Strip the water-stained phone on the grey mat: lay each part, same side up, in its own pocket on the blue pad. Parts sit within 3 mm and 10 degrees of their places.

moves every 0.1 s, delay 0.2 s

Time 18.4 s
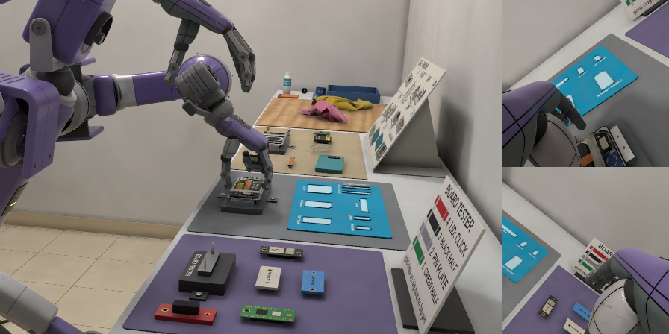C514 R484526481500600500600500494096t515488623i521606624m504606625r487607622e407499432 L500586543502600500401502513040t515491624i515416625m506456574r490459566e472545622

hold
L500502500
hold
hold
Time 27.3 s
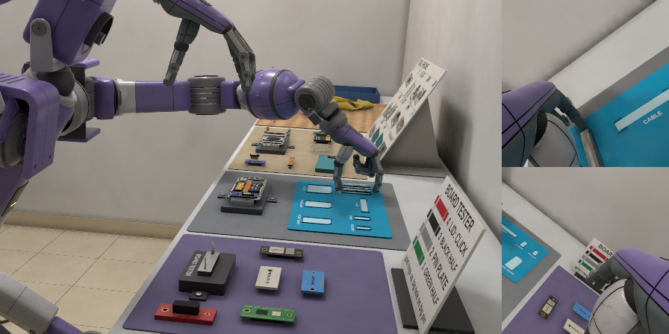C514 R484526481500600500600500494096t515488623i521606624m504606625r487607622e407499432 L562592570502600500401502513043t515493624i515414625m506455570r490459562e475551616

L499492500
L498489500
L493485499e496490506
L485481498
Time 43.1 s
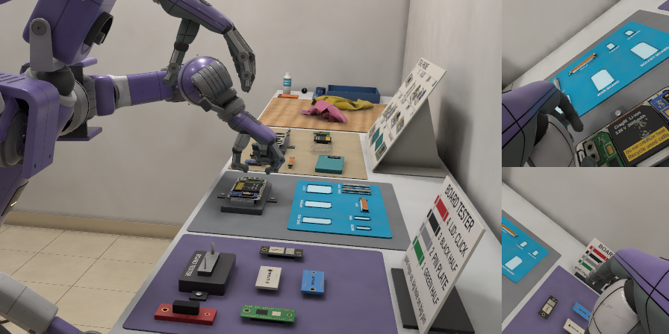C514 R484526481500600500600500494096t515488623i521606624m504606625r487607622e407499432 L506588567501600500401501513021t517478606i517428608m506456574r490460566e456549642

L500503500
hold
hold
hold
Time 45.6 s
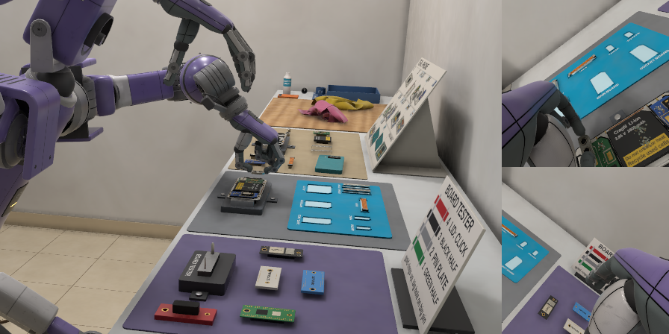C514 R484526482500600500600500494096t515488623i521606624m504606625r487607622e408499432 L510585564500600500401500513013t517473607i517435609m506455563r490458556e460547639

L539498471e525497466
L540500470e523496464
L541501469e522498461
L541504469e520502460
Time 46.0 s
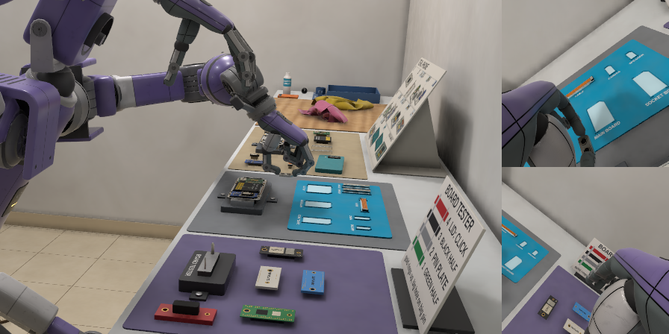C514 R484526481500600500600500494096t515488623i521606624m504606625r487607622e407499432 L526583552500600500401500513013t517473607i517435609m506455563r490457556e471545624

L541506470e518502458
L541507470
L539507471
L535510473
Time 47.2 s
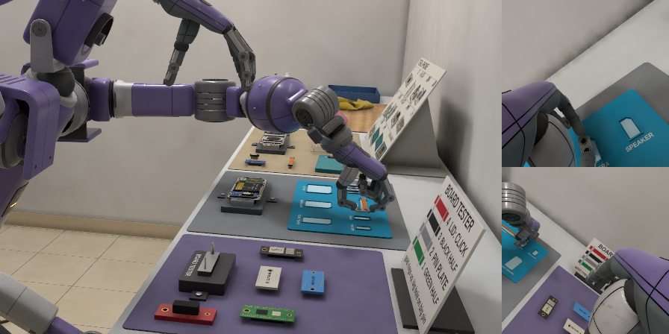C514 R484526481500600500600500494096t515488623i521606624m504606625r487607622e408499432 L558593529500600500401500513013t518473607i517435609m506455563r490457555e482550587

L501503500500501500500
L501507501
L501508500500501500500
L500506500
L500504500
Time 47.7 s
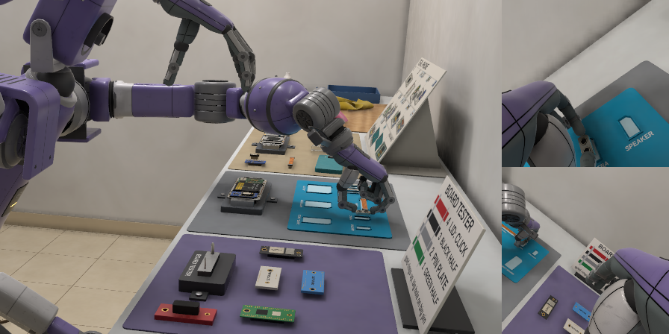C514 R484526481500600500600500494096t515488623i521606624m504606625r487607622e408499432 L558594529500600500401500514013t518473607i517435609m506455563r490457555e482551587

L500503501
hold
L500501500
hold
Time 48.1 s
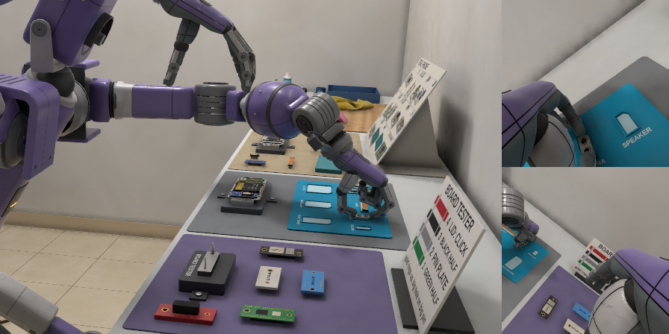C514 R484526481500600500600500494096t515488623i521606624m504606625r487607622e408499432 L558596529500600500401500514013t518473607i517435609m506455563r490457555e482552588

hold
Lt500498499i501503499
Lt500501500i500501500
L500500500i500499500
Lt500502500i500498500
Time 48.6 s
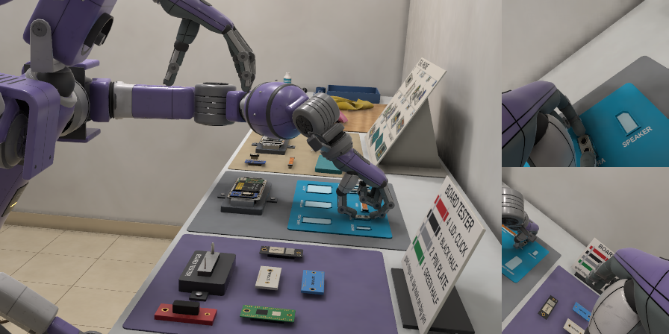C514 R484526481500600500600500494096t515488623i521606624m504606625r487607622e408499432 L558596529500600500401500514013t518473607i518435609m506455563r490457555e482552588

Lt500503500i500497500
Lt499503500i499496500
Li499496500
Lm500501505r500502504
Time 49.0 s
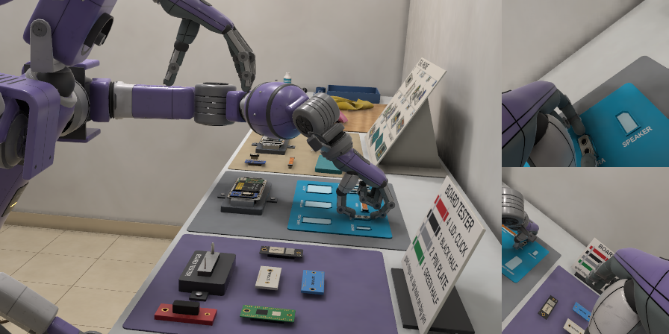C514 R484526481500600500600500494096t515488623i521606624m504606625r487607622e408499432 L558596529500600500401500514018t517476607i518432609m506455563r490457555e482552588

Li500498499m500500506r500501505
Lm500500506r500500507
L500498500i500500499m500500506r500501506
L500495500m500501505r500501505
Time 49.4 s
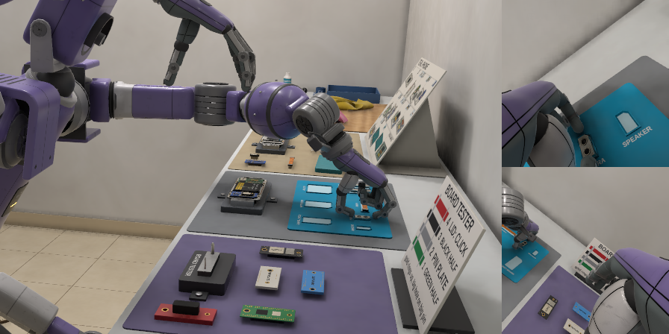C514 R484526481500600500600500494096t515488623i521606624m504606625r487607622e408499432 L558596529500600500401500514020t517477607i517429608m506456568r490458560e482552588

L499491500m500501504
L497487500e499490503
L489482502r500500501
L478479504
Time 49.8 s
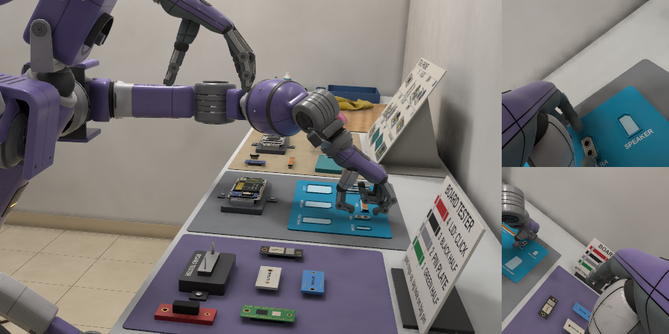C514 R484526481500600500600500494096t515488623i521606624m504606625r487607622e407499432 L557593529500600500401500514019t517477607i517429607m506457574r490459565e482550588

L467480507
L457484509
L451489510e493491533
L448492510m500500501e492493531
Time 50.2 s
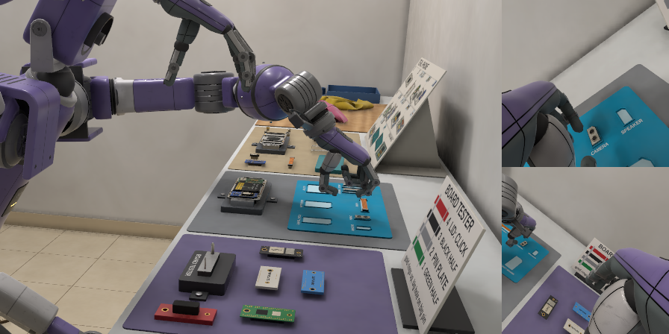C514 R484526481500600500600500494096t515488623i521606624m504606625r487607622e408499432 L544585531501600500401501514019t517477607i517429607m506457574r490459566e480546599

L447496510e491495529
L448500510e492497523
L448502510e492497520
L450505510e493501517
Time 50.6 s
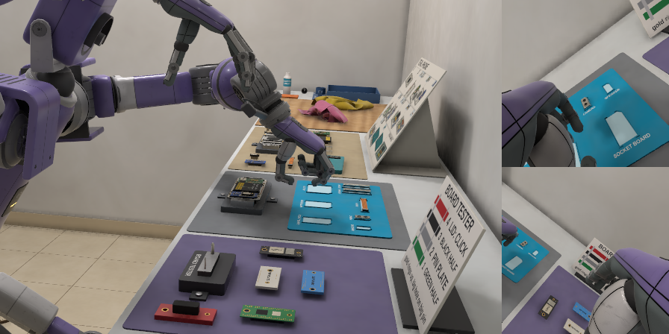C514 R484526481500600500600500494096t515488623i521606624m504606625r487607622e407499432 L523582535502600500401502514019t517477607i517429607m506457575r490459566e476544612

L457508509500499501500e494502514
L467512507e496504509
L478514504e498505505
L490513501
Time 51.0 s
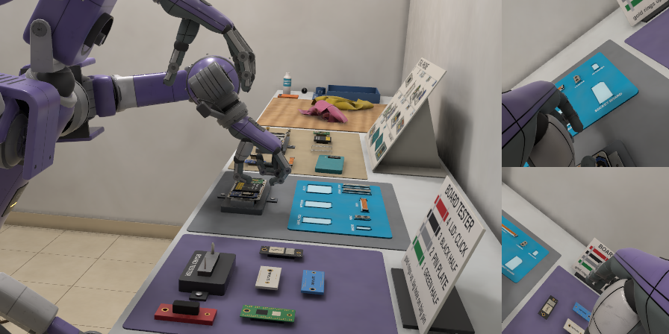C514 R484526481500600500600500494096t515488623i521606624m504606625r487607622e407499432 L504585539501600500401502513019t517477607i517429607m506457575r490459566e474544618

L497511500
L500507500
L500505500
hold
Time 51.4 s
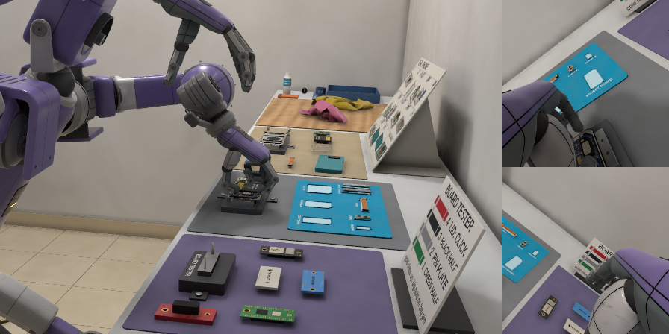C514 R484526481500600500600500494096t515488623i521606624m504606625r487607622e408499432 L502590539501600500401501513019t517477607i517429607m506457575r490459566e474547619

hold
Lt500497500i500503500
Lt501495500i501505500
hold
Li501505500
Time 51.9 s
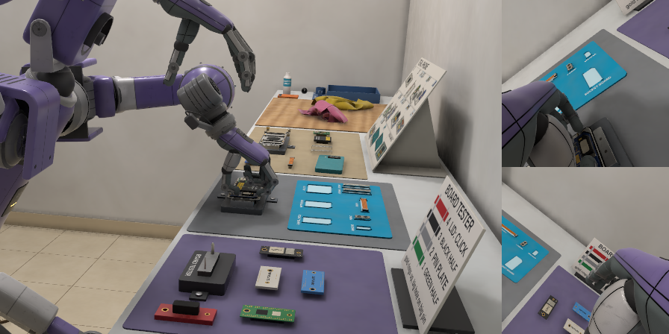C514 R484526481500600500600500494096t515488623i521606624m504606625r487607622e407499432 L502590539500600500401500513017t516476606i517431607m506457575r490459566e474547619

Li500505500
Lt500499500i500505500
Lt500498500i499499500
Lt500496500i500498500
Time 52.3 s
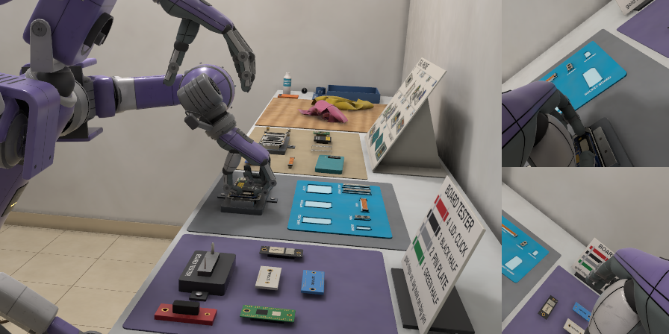C514 R484526481500600500600500494096t515488623i521606624m504606625r487607622e408499432 L502590539500600500401501513011t517472606i518436608m506457575r490459566e474547619

Lt500499499i500502499m500500499
Lt500498499i501506498m500500497r500500497
hold
Lm500500497r500500497
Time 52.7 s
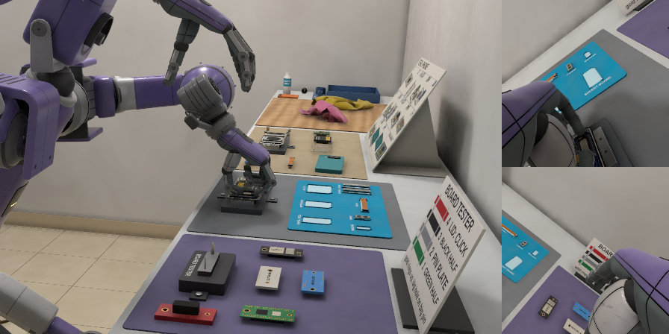C514 R484526481500600500600500494096t515488623i521606624m504606625r487607622e407499432 L502590539500600500401501513010t517471606i517435608m507457574r490459566e474547619

Lm500500497r500500497
Lt501497498m500500497r500500497
Lm500500497
L500500500m500500497r500500497
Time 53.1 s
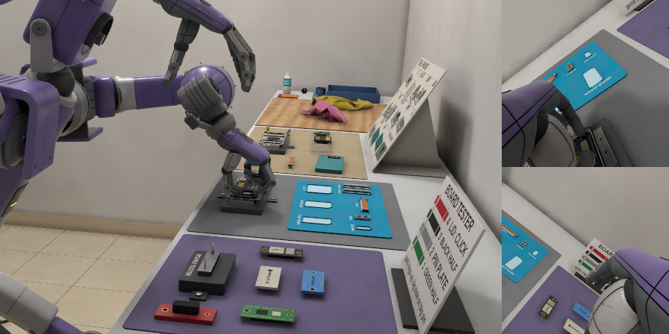C514 R484526481500600500600500494096t515488623i521606624m504606625r487607622e408499432 L502590539501600500401501513010t517471606i518436608m507457570r490459562e474547619

L500498500
L501494500m500500497r500499497
L503489499
L508486496
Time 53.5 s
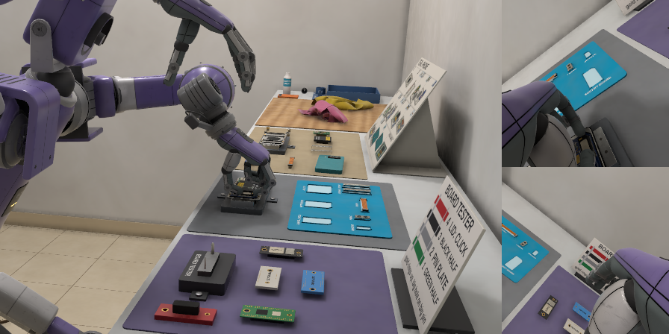C514 R484526481500600500600500494096t515488623i521606624m504606625r487607622e408499432 L502590539500600500401500513009t518471606i518436608m507457567r490459558e474546619

L520488491t499497499i501506498m500499498r500499499
L532491485
L541495481e509496476
L547498479e510498471
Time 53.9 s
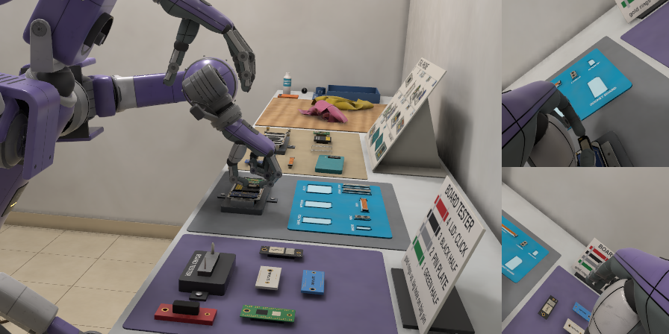C514 R484526481500600500600500494096t515488623i521606624m504606625r487607622e407499432 L508585537500600500401500513010t518471606i518436608m507456564r490458557e475545614

L550500478e510500468
L549503478e509502466
L549504478e508503463
L548506478e506504461
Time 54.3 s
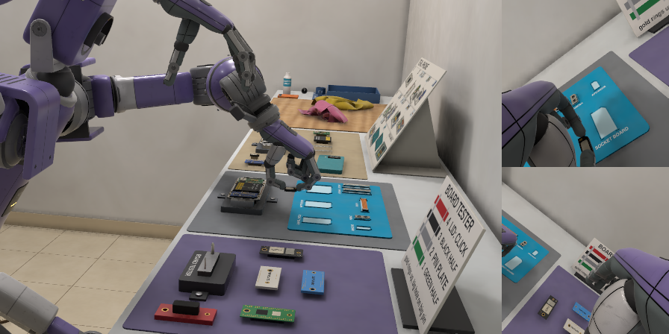C514 R484526481500600500600500494096t515488623i521606624m504606625r487607622e408499432 L527584528499600500401499513010t518471607i518437608m507456563r490458556e480544601

L546509479
L542511481
L532513485
L523513490
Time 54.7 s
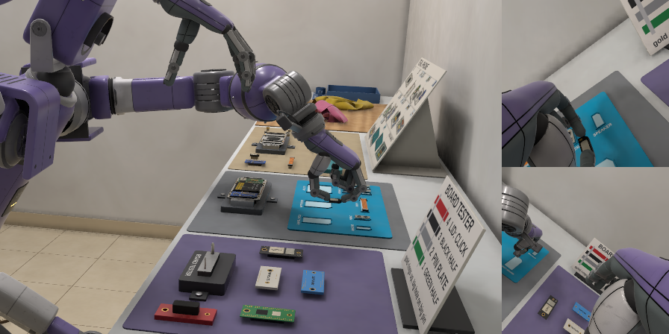C514 R484526481500600500600500494096t515488623i521606624m504606625r487607622e408499432 L547587519499600500401499514010t518471607i518437608m507456563r490458556e482546583

L514512495
L506509498
L502505499
hold
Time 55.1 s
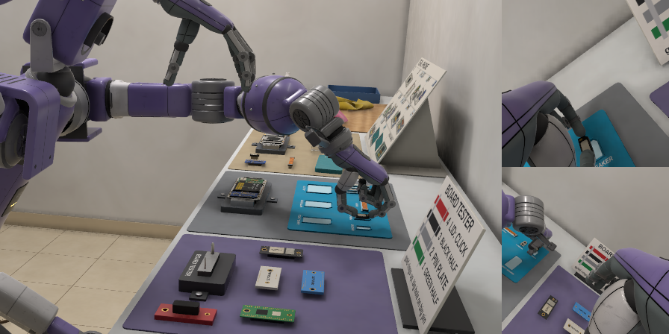C514 R484526481500600500600500494096t515488623i521606624m504606625r487607622e407499432 L556592515500600500401500513010t518471607i518437608m507456563r490458556e481549575

hold
hold
L500503500
L500507500
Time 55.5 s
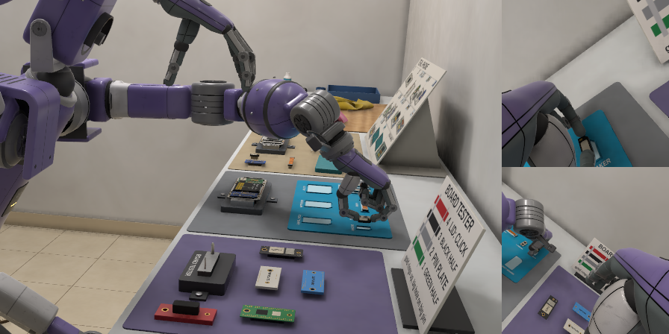C514 R484526481500600500600500494096t515488623i521606624m504606625r487607622e407499432 L556593515500600500401500513010t518471607i518437608m507456563r490458556e481550575

L500508500
L501506500
L500504500
L500502500
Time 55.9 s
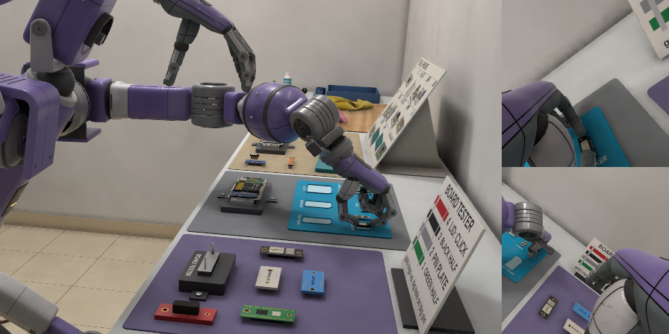C514 R484526481500600500600500494096t515488623i521606624m504606625r487607622e408499432 L556595515501600500401501513010t518471607i518437608m507456563r490458556e481551575

hold
hold
hold
Lt500498499i501503499
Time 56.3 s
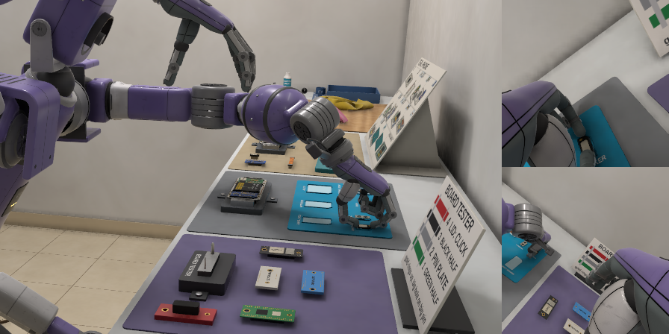C514 R484526481500600500600500494096t515488623i521606624m504606625r487607622e407499432 L556596515501600500401501513010t518471607i518437608m507456563r490458556e481551575

Lt500501500i500501500
Li500499500
Lt500502500i500498500
Lt500503500i500497500
Lt499507500i499492500m500501505r500501504
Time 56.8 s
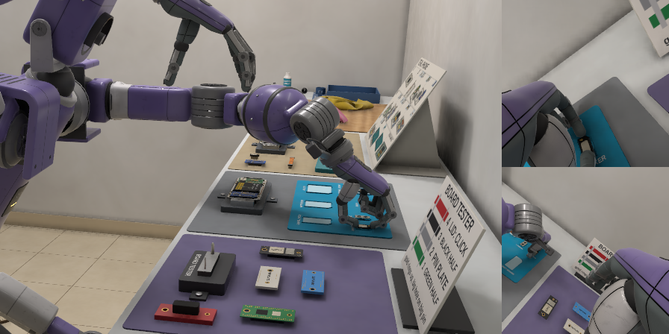C514 R484526481500600500600500494096t515488623i521606624m504606625r487607622e407499432 L556596515501600500401501513011t518472607i518436608m507456563r490458556e481551575

Lt497511500i498487499m500500506r500501505
Lt498511501i498488500m500500506r500501506
Lt499507501m500500506r500501505
Lm500500505r500501505
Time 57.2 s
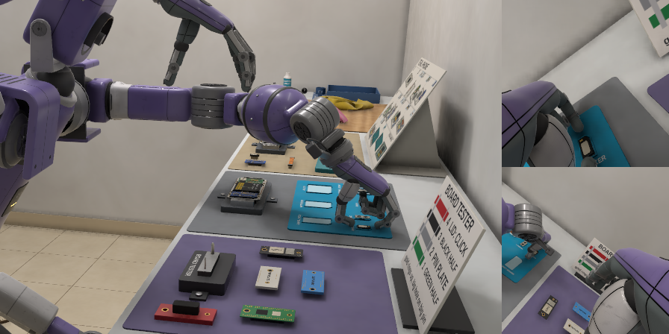C514 R484526481500600500600500494096t515488623i521606624m504606625r487607622e407499432 L556596515501600500401501513028t515483607i516424608m507456569r490459561e481551575

hold
hold
L500499500
L500496500
L499491501
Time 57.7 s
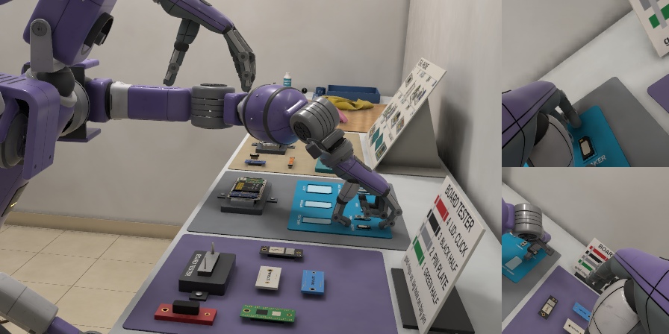C514 R484526481500600500600500494096t515488623i521606624m504606625r487607622e407499432 L556596515501600500401501513032t516485608i516421608m507456574r490460566e481551575

L497486501
L491483504499500500500
L481481509498500501500e501488527
L471481516496500501500
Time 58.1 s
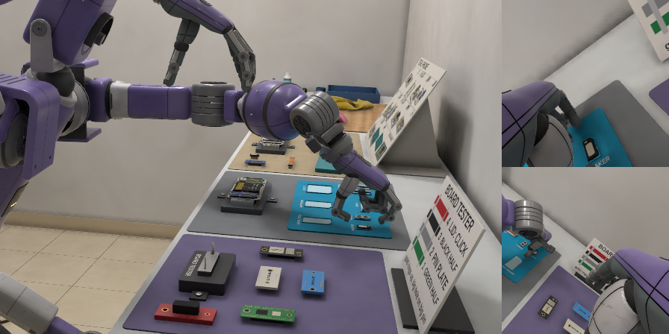C514 R484526481500600500600500494096t515488623i521606624m504606625r487607622e407499432 L555592515501600499401501514032t516485608i516421608m507456574r490460566e481549578

L462484520495500501500
L456489522495500501500
L453493522495500502500e491499550
L453496523494500502500e489500546
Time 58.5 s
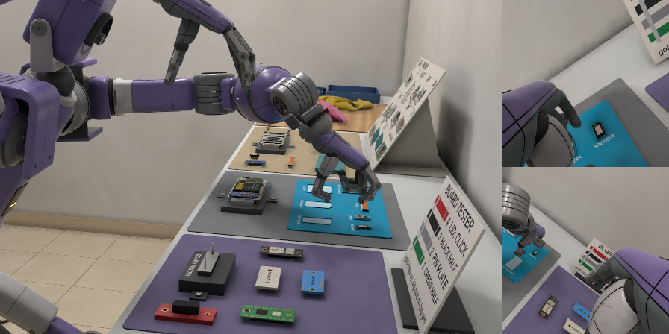C514 R484526481500600500600500494096t515488623i521606624m504606625r487607622e407499432 L542584522500600494401501513032t516485608i516421608m507456574r490460566e481546597

L452499523494500502500e487502543
L452502523494500502500
L452504523494501503500
L456506521495501502500
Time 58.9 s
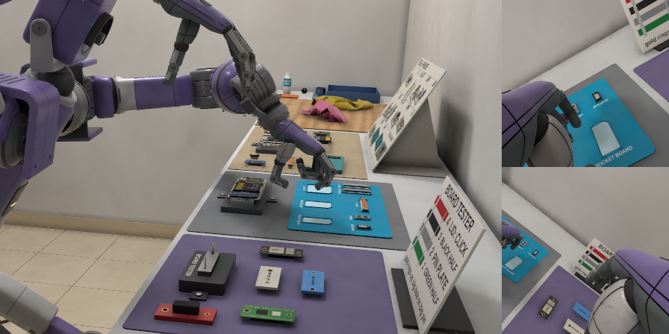C514 R484526481500600500600500494096t515488623i521606624m504606625r487607622e407499432 L522583531500599485401502513032t516485608i516421608m507456574r490460566e475547616

L461509519496500502500
L470511515497500502500
L479511510497500502500e489504516
L488510505
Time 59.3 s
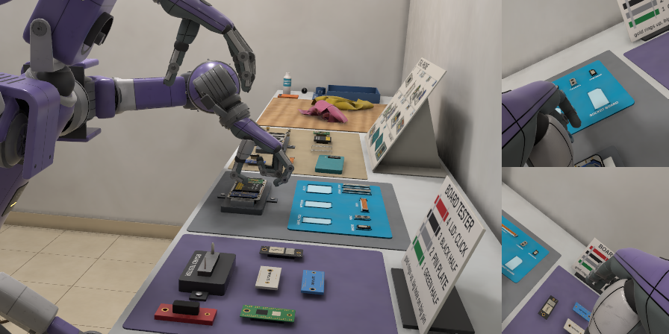C514 R484526481500600500600500494096t515488623i521606624m504606625r487607622e407499432 L504585539498598478401501513032t516486608i516421608m507456574r490460566e468551628

L495508502
L499506500
L500503500
hold
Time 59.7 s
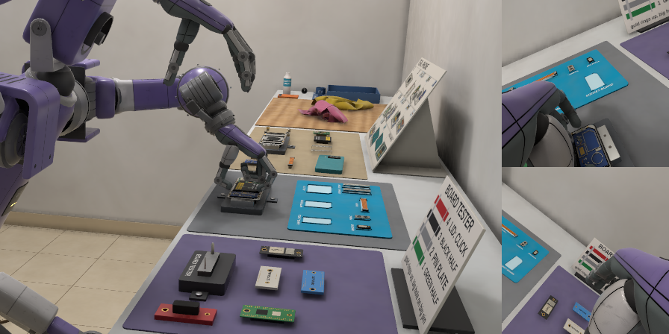C514 R484526481500600500600500494096t515488623i521606624m504606625r487607622e407499432 L500589541497597476401500513032t516486608i516421608m507456574r490460566e466553631

hold
L500501500
L500503500500499500500
L500505500
L500505499
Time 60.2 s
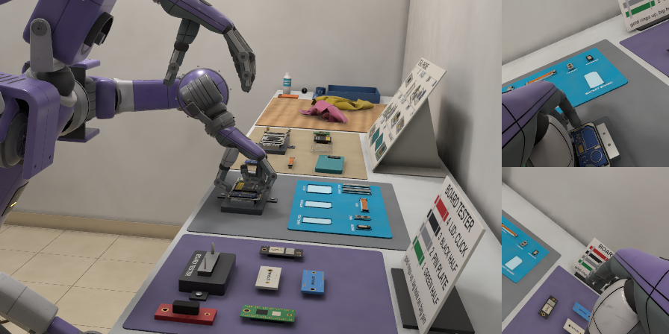C514 R484526481500600500600500494096t515488623i521606624m504606625r487607622e407499432 L500590541497597476401500513032t516486608i516421608m507456574r490460566e466553631

L500504500
L500504500
Li500499501
hold
